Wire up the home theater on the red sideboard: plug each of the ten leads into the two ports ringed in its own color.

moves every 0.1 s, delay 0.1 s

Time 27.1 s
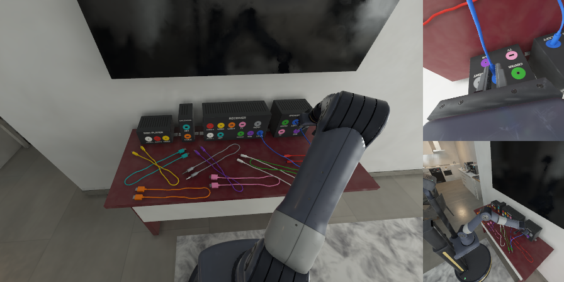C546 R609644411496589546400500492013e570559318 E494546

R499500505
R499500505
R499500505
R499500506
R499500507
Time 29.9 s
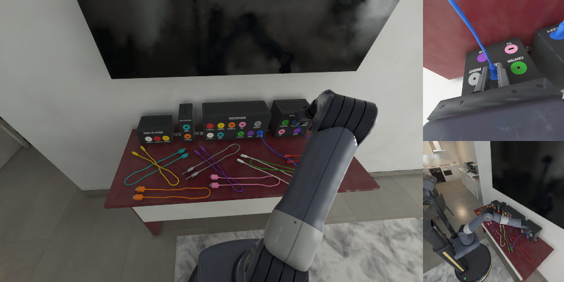C546 R608643416497589546400500493023e570562321 E494546

R500499498
R501492493
R499483487
R491478481501499500500
R479478478501497500500
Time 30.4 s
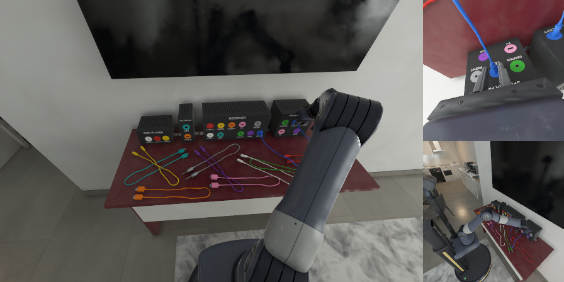C546 R608638413497588547400500493023e568556316 E494546

R460490482501496500500
R445504488501494500500
R438511492502493501500
R437512493502493501500
R437512492502492501500
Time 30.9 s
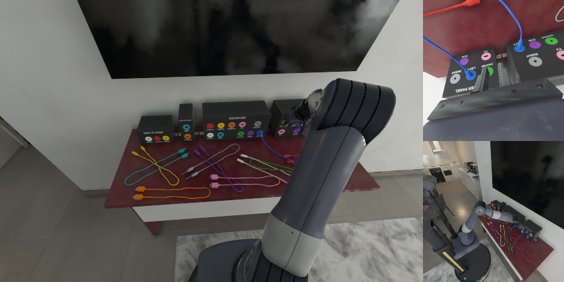C546 R582637405492587549401500483023e555546309 E494546

R438511492502492501500
R438511492502491501500
R437512492502491501500
R439512492502491501500
R438512492502491501500
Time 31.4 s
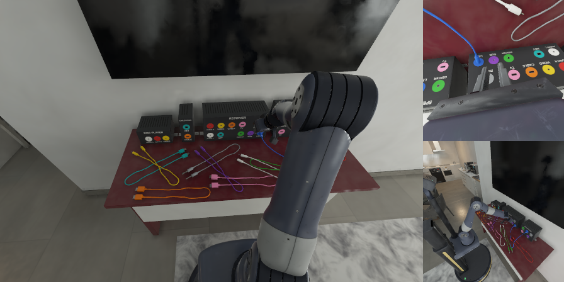C546 R548643401483585550405500468023e544543307 E494546

R438511492503491501500
R438511492502492501500
R438512491502492501500
R438512491502492502500
R438512492502493502500
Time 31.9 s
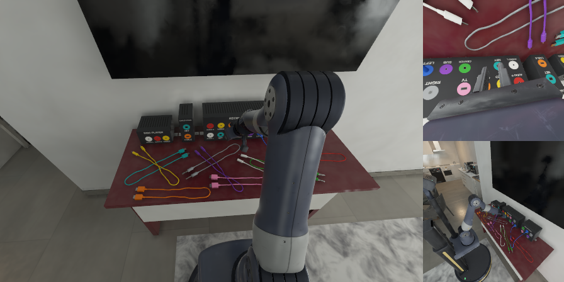C546 R514649397474582550412501453023e531543308 E494546

R442513494501494501500
R453515501501495501500
R465516508
R481512510
R492509507500499501500
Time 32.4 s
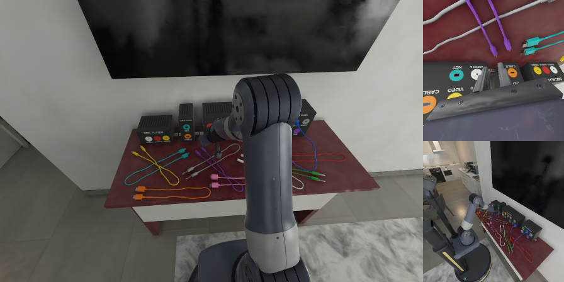C546 R488657397469581549416501446023e521548315 E494546

R499505504
R500502502
hold
hold
hold
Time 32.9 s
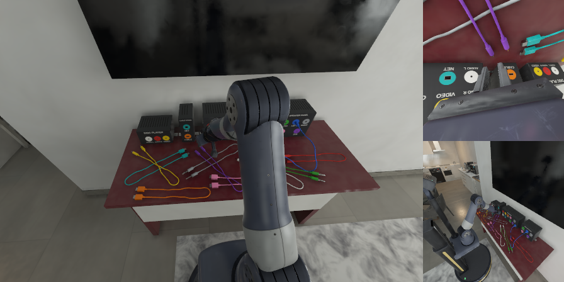C546 R487658399468581549416500446023e521549316 E494546

hold
hold
R502501499
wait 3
R502506496500498500500
R503512494500496500500
R503516495500496500500
